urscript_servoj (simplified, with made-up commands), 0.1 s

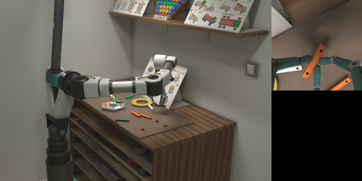R joints 101 47 -85 83 -89 98 8, 616 -235 66, 0 0 -100, -89 -47 0, 13, tips 0 -18 199, 7 6 198, -9 6 198. Torso joints 246. Base. Camera -832 -1754 863, 60 73 -32, 77 -64 0
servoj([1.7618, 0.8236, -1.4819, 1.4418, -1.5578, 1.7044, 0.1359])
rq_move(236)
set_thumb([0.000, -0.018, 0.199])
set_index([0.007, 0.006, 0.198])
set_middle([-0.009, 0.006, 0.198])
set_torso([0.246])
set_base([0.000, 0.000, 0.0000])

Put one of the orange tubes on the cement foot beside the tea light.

servoj([1.7904, 0.8075, -1.4786, 1.5150, -1.5282, 1.7260, 0.0226])
rq_move(255)
set_thumb([0.000, -0.014, 0.197])
set_index([0.006, 0.003, 0.197])
set_middle([-0.009, 0.004, 0.198])
